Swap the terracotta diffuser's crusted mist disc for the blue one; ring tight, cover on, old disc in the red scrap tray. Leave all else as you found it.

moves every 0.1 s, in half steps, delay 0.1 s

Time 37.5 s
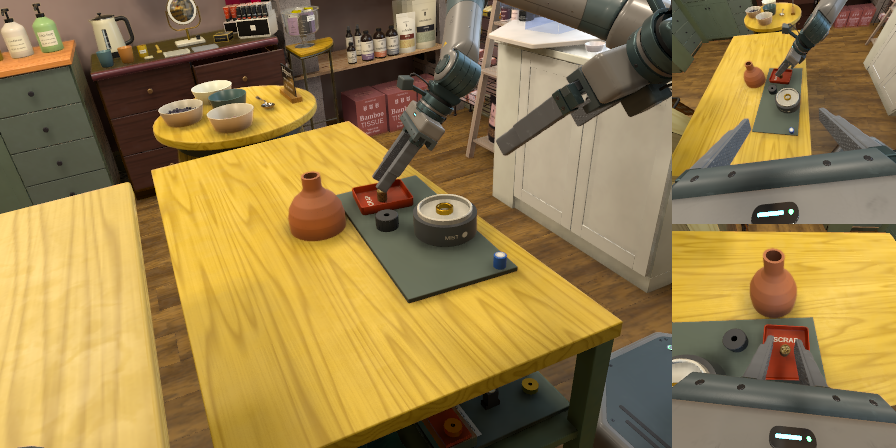C531 R506629502437578493489500599039e577543580 L559575421462567564586500551128e627591337

R568458398501472498500e485466457
R575468384501466498500e479470448
R580480380501462498500
R582486377500458500500
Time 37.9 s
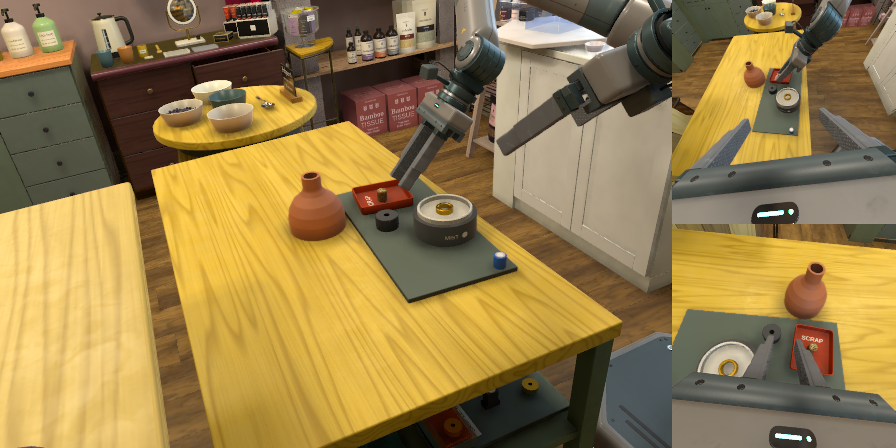C531 R517622486440578483473500596039e576536574 L559575421462567564586500551128e627591337

R583490378498456499500e476474437
R583496378498456499500e474480433
R585500379499456497500e472484425
R584508380501458498500e469488416
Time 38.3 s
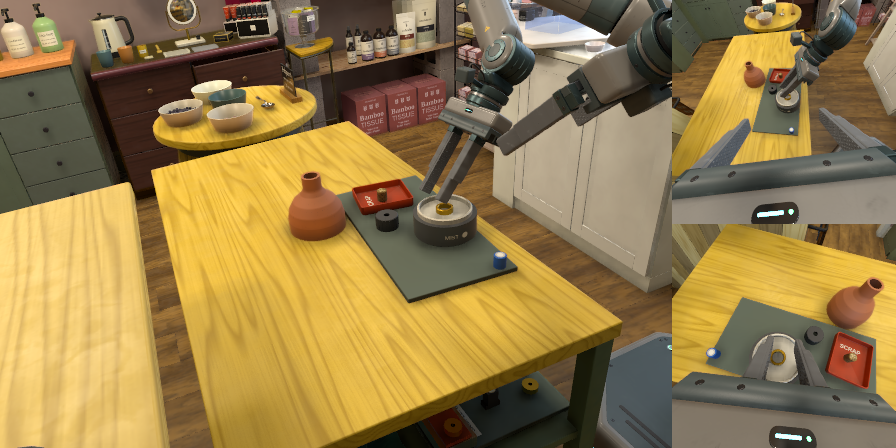C531 R530621465446578469450500587039e572531564 L559575421462567564586500551128e627591337

R584512380501462498500e466494409
R582522384500466500500
R577528391498470499500
R561536413498478499500
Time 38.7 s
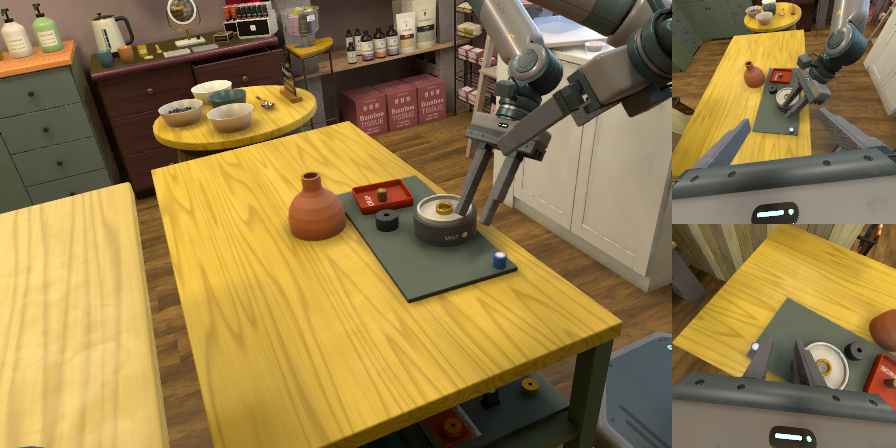C531 R544624445454579459433499574039e567529549 L559575420462567564586500551128e627591337

R543540440498484499500e471530438
R525530469e478530467
hold
hold
